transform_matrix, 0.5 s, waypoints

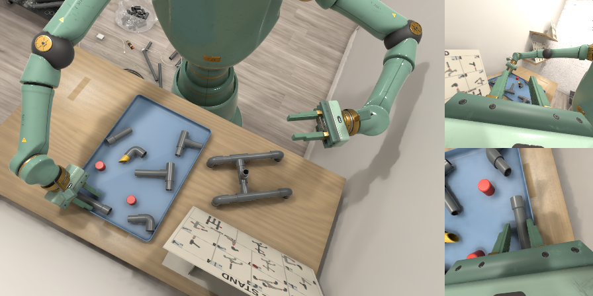R 641 -333 25, 22 47 -86, 91 -41 0, 32. L 490 202 315, 17 -98 0, -98 -17 0, 42. Base. Camera 802 -47 921, -37 11 -92, -3 99 12
right matrix: 0.351 0.911 0.215 0.641 0.782 -0.412 0.467 -0.333 0.514 0.004 -0.857 0.025; gripper: 0.032
left matrix: -0.003 -0.985 0.173 0.490 -0.003 -0.173 -0.985 0.202 1.000 -0.004 -0.003 0.315; gripper: 0.042
base: 0.000 0.000 0.000

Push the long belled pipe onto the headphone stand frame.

right matrix: 0.347 0.912 0.218 0.641 0.783 -0.410 0.468 -0.334 0.517 0.008 -0.856 0.020; gripper: 0.000
left matrix: -0.004 -0.985 0.173 0.490 -0.003 -0.173 -0.985 0.202 1.000 -0.005 -0.002 0.315
base: 0.000 0.000 0.001
